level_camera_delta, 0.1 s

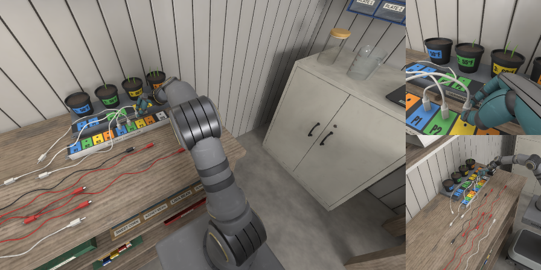R -265 494 552, -54 78 -32, -51 0 86, 0, tips 12 31 104, 13 49 105, 6 38 53. Base. Head -30 49. Camera 571, 0 75 66, 100 0 0

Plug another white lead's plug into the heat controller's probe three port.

R499513499503500497499t502519492i504481491m500500500 B500500500
